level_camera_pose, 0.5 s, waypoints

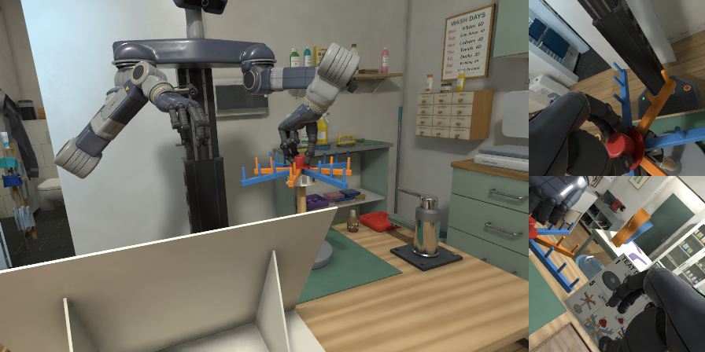R -165 81 700, 19 95 -26, 68 -32 -66, 37, tips 15 21 124, 24 72 125, 7 72 125, -10 40 66, -21 39 59. L 84 137 747, 0 100 0, 71 0 -70, 22, tips 15 -29 124, 24 -65 125, 6 -66 125, -10 -42 56, -22 -42 51. Base. Camera 402, -1 23 97, 100 5 0
R459520425519595474568468434037t500500500i500500500m500500500r500500500l500500500 L521534437500600500571500430022t500500500i500500500m500500500r500500500l500500500 B500500500

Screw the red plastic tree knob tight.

Rt500501500 L521534437500600500578500437030t501505500i499495500m500495500
